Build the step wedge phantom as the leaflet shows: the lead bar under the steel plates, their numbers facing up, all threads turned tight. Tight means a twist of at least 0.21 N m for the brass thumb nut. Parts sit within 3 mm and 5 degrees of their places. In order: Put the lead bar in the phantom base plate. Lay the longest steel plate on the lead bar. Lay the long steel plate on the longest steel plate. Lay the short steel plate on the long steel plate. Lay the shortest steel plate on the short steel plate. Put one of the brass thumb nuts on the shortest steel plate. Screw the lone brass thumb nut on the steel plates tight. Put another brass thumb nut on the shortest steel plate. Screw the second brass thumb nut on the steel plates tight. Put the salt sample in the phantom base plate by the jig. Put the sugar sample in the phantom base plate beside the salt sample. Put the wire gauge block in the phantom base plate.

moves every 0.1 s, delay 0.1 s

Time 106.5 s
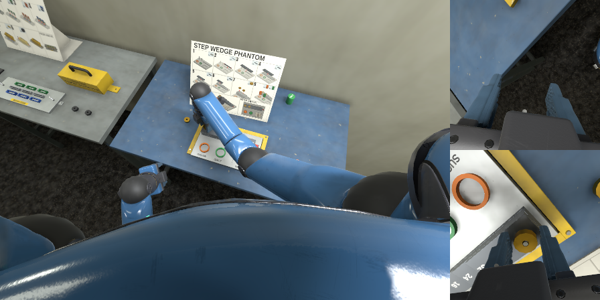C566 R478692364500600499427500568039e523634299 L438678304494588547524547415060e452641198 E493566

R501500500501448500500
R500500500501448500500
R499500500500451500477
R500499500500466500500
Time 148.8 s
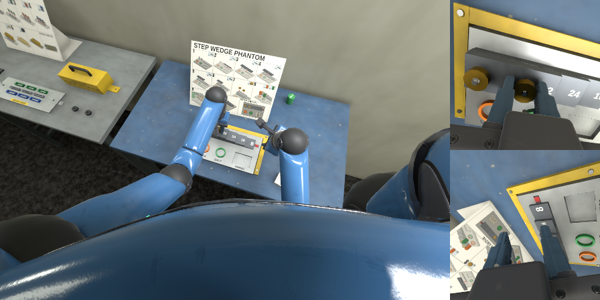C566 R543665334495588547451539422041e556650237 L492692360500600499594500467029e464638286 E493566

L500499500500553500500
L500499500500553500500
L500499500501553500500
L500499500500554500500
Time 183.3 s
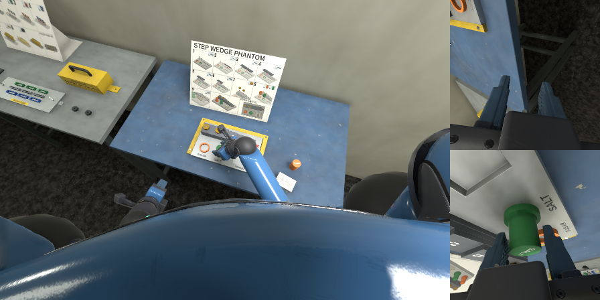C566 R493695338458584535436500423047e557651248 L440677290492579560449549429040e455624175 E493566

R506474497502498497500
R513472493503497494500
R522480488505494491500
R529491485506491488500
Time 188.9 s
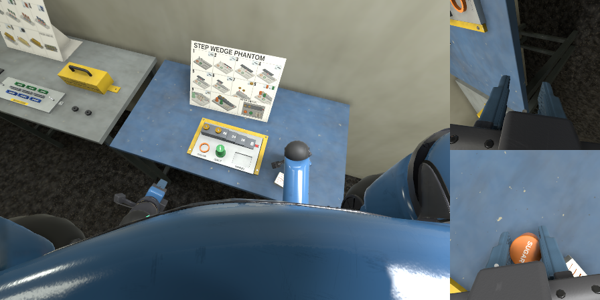C566 R582691323540589521546500411036e551649232 L440677290492579560449549429040e455624175 E493566

hold
hold
hold
R495499501500498500500
R489498503500495500500
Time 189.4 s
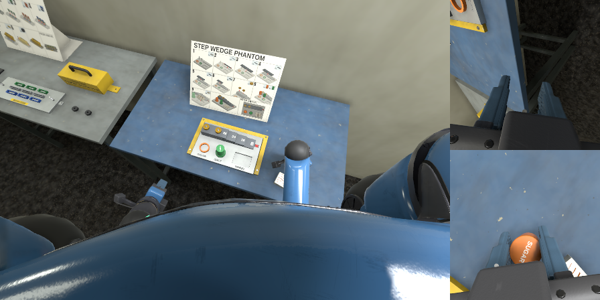C566 R582691323540589521546500411036e551649232 L440677290492579560449549429040e455624175 E493566

R479496505500491500500
R469495507500487500500
R463494509500484500500
R460493510500483500500
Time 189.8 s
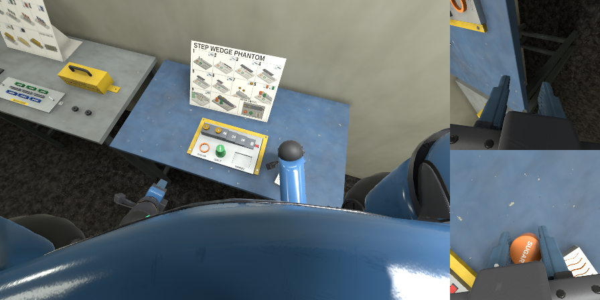C566 R573689325537589526557500418036e554649231 L440677290492579560449549429040e455624175 E493566

R458492511500482501500
R457492511500482501500
R457493510500482500500
R458493510500482500500
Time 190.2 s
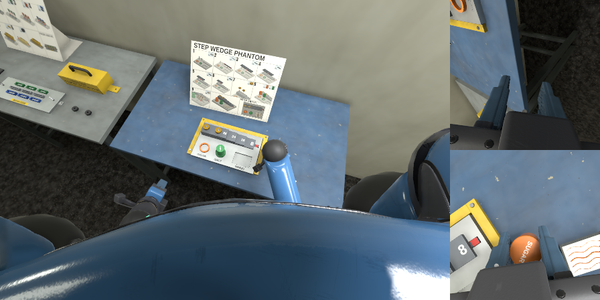C566 R554686329529589535577500436036e559649234 L440677290492579560449549429040e455624175 E493566

R458493510500482501500
R457493510499482501500
R457492510499481500500
R457492510500481500500
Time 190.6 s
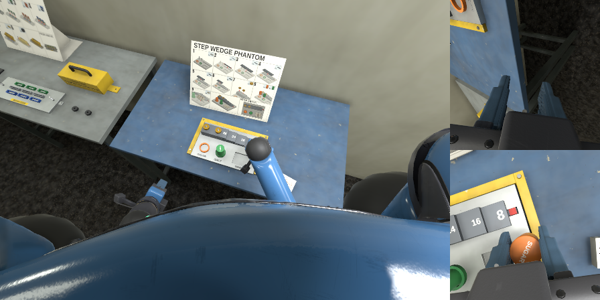C566 R535683333519589541592500460036e560650241 L440677290492579560449549429040e455624175 E493566

R457493509500482501500
R458493509500482501500
R458492509500482501500
R457492509500482501500
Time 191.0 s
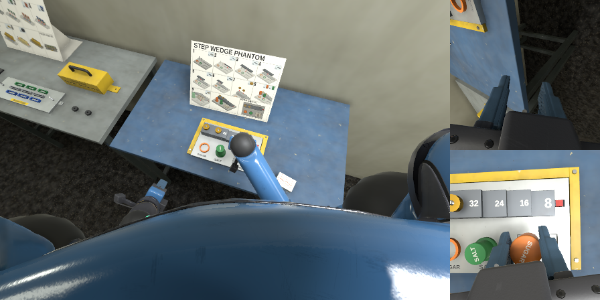C566 R516680337506589545599499487036e557652249 L440677290492579560449549429040e455624175 E493566

R457493509500482500500
R457493508500482500500
R458494508500482500500
R458497508500482501500
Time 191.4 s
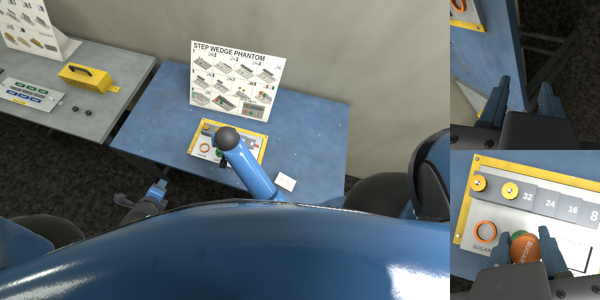C566 R497677341494589545599499515036e550652258 L440677290492579560449549429040e455624175 E493566

R459507508500483501500
R463518507500484500500
R474526504500489500500
R486529502500494501500
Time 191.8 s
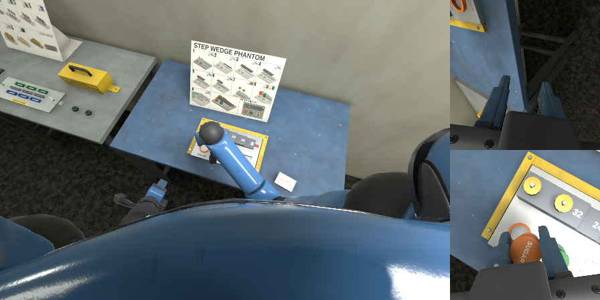C566 R478680344483589541591499541036e542650266 L440677290492579560449549429040e455624175 E493566

R494524501
R500516500
R501509499
R501504499500500500500
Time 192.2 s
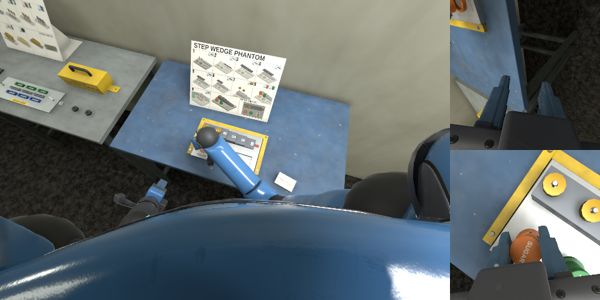C566 R474690345479589540589500546036e542650265 L440677290492579560449549429040e455624175 E493566

R501501500
hold
R500500500
hold
hold
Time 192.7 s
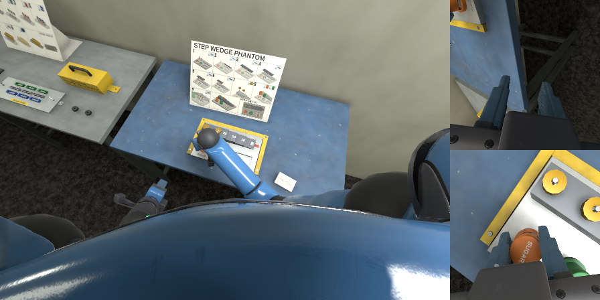C566 R475691345479589540589500546036e542650265 L440677290492579560449549429040e455624175 E493566

R500501500
R500504500
R500505499
R501505499501500500500
R501505500
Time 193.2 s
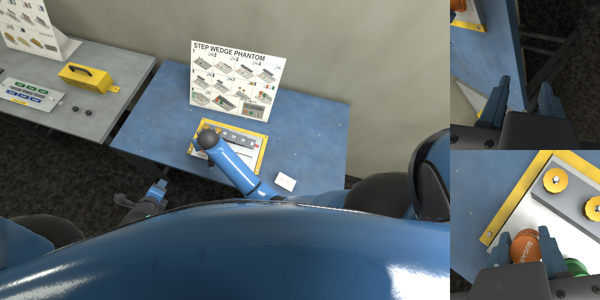C566 R474693345479589540589500546036e543651265 L440677290492579560449549429040e455624175 E493566

R500505500
R500504500
R500503500
hold
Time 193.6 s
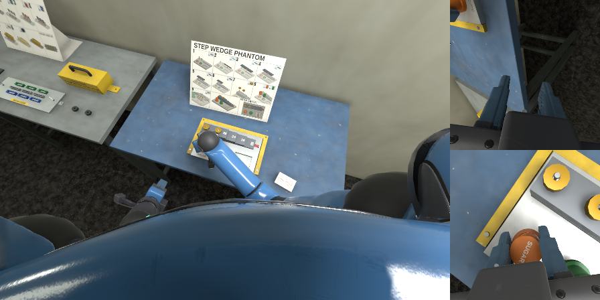C566 R475695345479589541589499546036e543651265 L440677290492579560449549429040e455624175 E493566

hold
R500500500
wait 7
R500500500500500500511
hold
hold
hold
hold
hold
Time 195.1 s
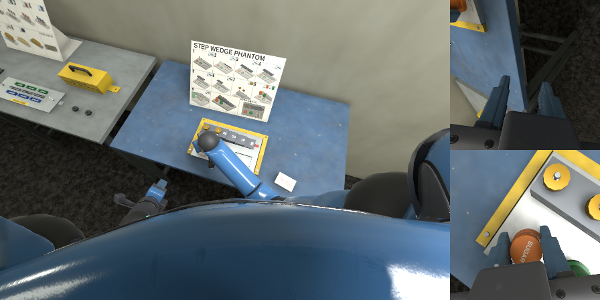C566 R475695345479589541589500546047e543651265 L440677290492579560449549429040e455624175 E493566

R500498500
R500494500
R501487499500500500540
R506476495499502500540
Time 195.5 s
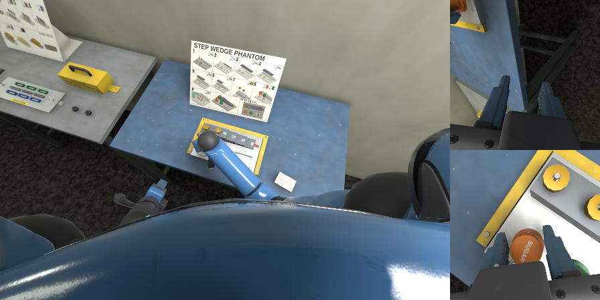C566 R475694345479589541589500546047e543651265 L440677290492579560449549429040e455624175 E493566

R513471489498505500533
R525480479498509500500
R535492470498512500500
R541501467497514499500
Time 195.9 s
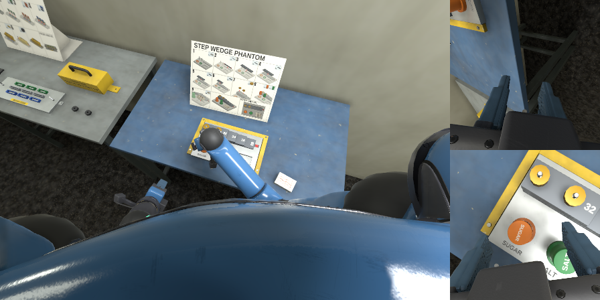C566 R481684340482590541592501539094e547651261 L440677290492579560449549429040e455624175 E493566

R543505468497515499500
R544507470498515500500
R545507473498515499500
R546507475498516499500
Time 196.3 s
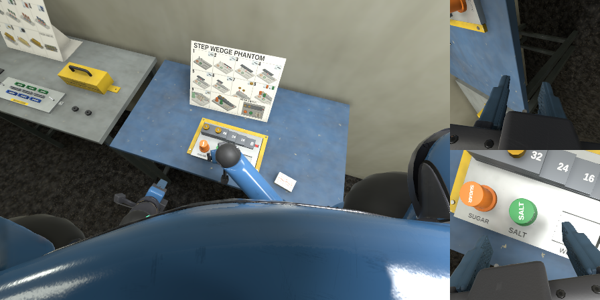C566 R500685326491591540598502518094e560651248 L440677290492579560449549429040e455624175 E493566

R547507476499516499500
R548507478500515499500
R549506480500515499500
R550506482500516499500
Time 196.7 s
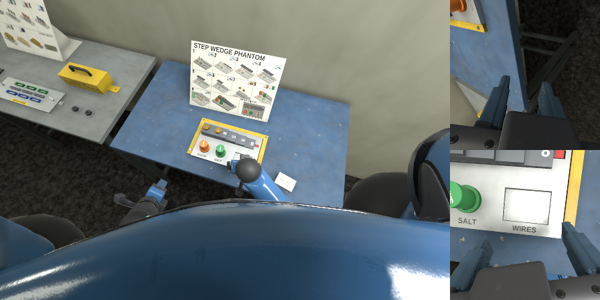C566 R521688315502592540600501494094e572647233 L440677290492579560449549429040e455624175 E493566

R550506484501516499500
R550506486501515499500
R550506488502515499500
R548506490502515499500
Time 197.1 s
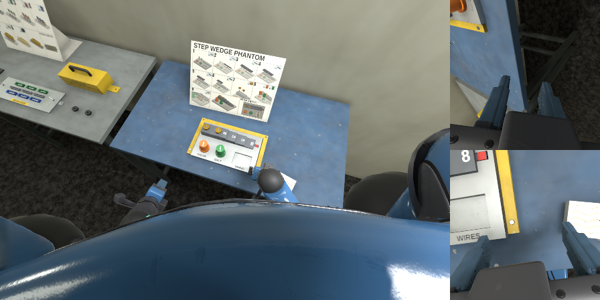C566 R543691308512592538595500470094e574640215 L440677290492579560449549429040e455624175 E493566

R544505492502513499500
R534504494502510498500
R524503496501507498500
R516502499501504499500
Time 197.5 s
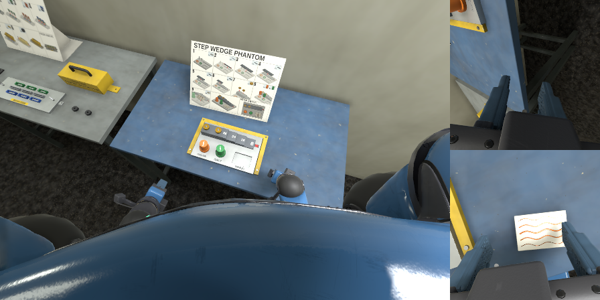C566 R562693304520590538588501452094e558635203 L440677290492579560449549429040e455624175 E493566

R510501500501503500500
hold
hold
R500501500
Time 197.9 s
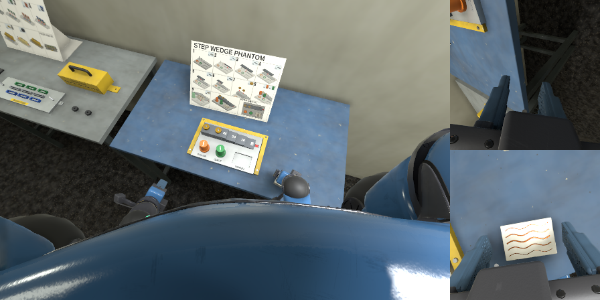C566 R567694304523590538585501447094e552635202 L440677290492579560449549429040e455624175 E493566

R500506499500500499500
R500512499
R501515499499499499500
R500515500
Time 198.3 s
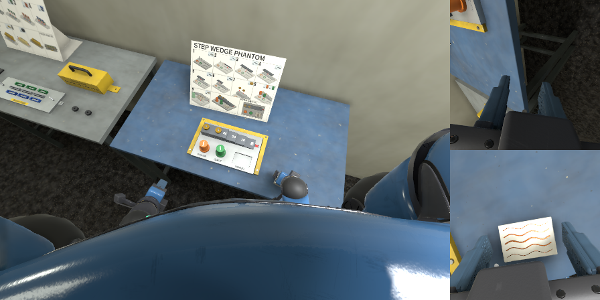C566 R567697304523590538585500448094e553635202 L440677290492579560449549429040e455624175 E493566

R500511500500500500500
R500506500
hold
hold
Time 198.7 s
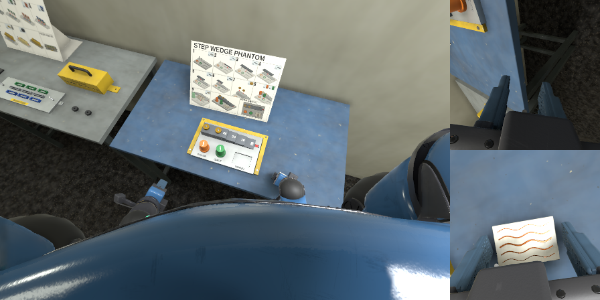C566 R567702303524590537585499448094e553636203 L440677290492579560449549429040e455624175 E493566

R500499500500500500460
R500500500500500500460
R500500500500500500460
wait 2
R500500500500500500460
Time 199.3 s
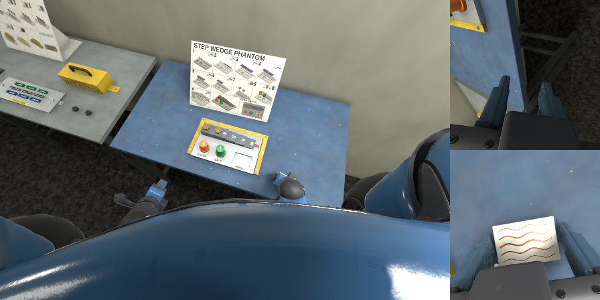C566 R567702304524590537585499448082e553636203 L440677290492579560449549429040e455624175 E493566

R500499500500500500490
R500496500500500500490
R500492500500500500490
R500486500
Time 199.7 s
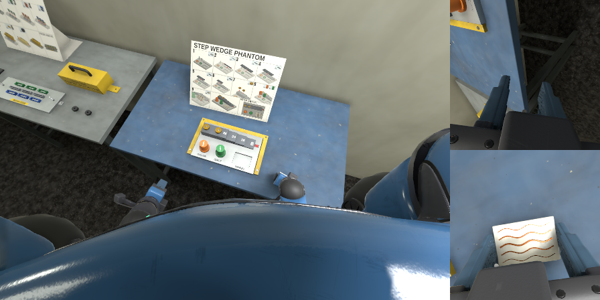C566 R567701303524590537585499448079e553636203 L440677290492579560449549429040e455624175 E493566

R500482500
R500485500
R500490500
R500494500
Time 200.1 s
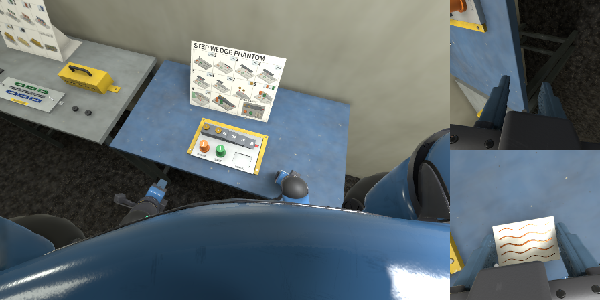C566 R567695304524590537585499448079e553635202 L440677290492579560449549429040e455624175 E493566

R500496500
hold
hold
hold
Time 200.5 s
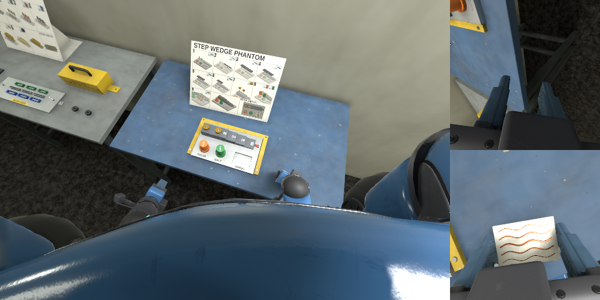C566 R567693303524590537585499448079e553635202 L440677290492579560449549429040e455624175 E493566

R495499503500499500500
R488499507500498500500
R478500512500497500500
R469500518500495500500
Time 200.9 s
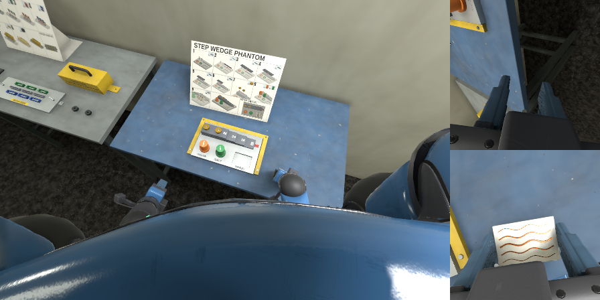C566 R564693306523590538586499450079e557636203 L440677290492579560449549429040e455624175 E493566

R462500522500494501500
R458500524500494501500
R457499525500494501500
R457499524499493501500
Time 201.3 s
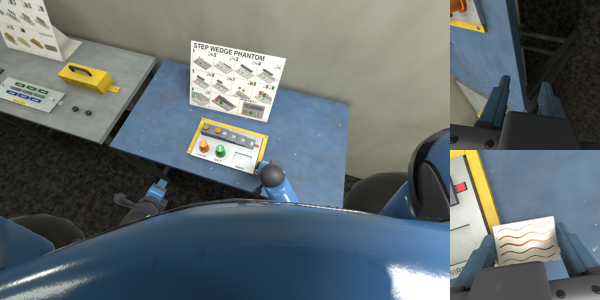C566 R546693315519590540591499457079e569642218 L440677290492579560449549429040e454624175 E493566

R459499523499493500500
R462500521500494500500
R467500518500495501500
R473501515500496501500
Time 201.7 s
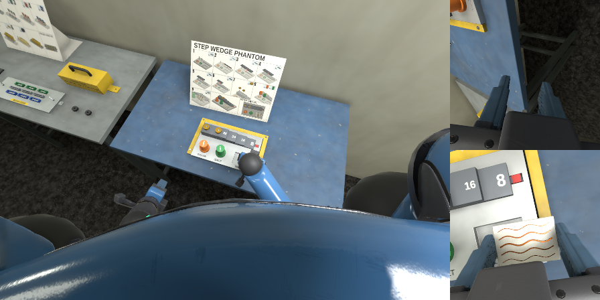C566 R528693325516590541594499466079e567649235 L440677290492579560449549429040e455624175 E493566

R481503511500497501500
R488504507
R494503503500499500500
R499502501
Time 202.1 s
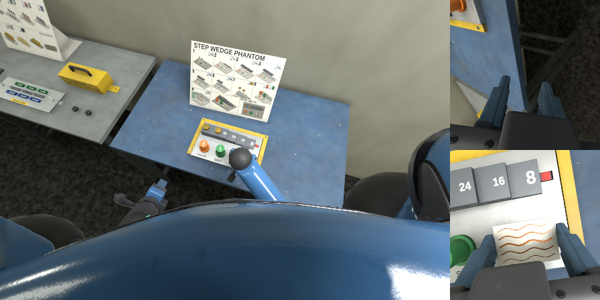C566 R521695329513590541595500470079e562651243 L440677290492579560449549429040e455624175 E493566

hold
hold
hold
R500500499
R500501499
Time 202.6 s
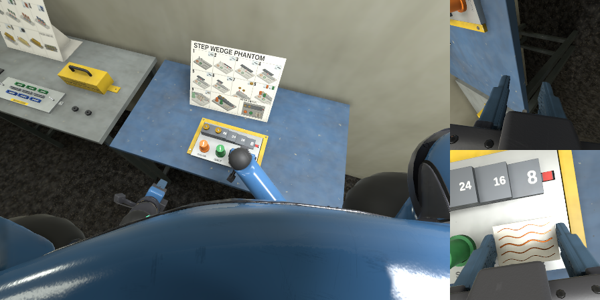C566 R521695330513590541595500470079e562651243 L440677290492579560449549429040e455624175 E493566

R500503499
R500504499
R500504500
R500504500
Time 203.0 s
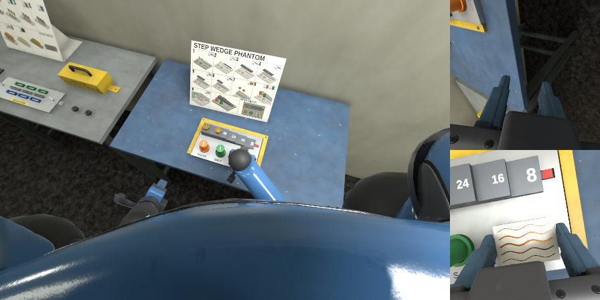C566 R521697329513590541595500470079e563651243 L440677290492579560449549429040e455624175 E493566

R500504500
R500504500
R500504500
R500503500
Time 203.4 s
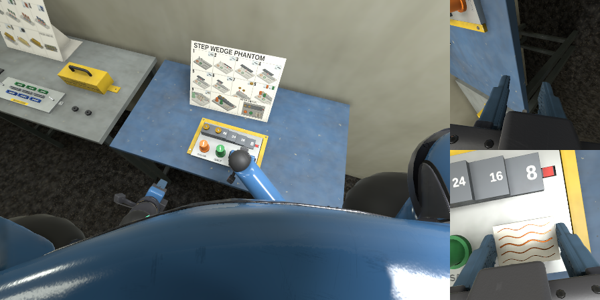C566 R521699329513590541595500470079e563651243 L440677290492579560449549429040e455624175 E493566

R500502500
hold
hold
R500500500500500500500
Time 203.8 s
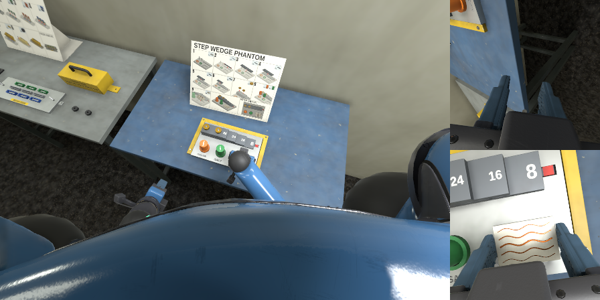C566 R521700329514590542595499470079e563651243 L440677290492579560449549429040e455624175 E493566

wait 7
R500500500500500500512
hold
hold
hold
R500499500
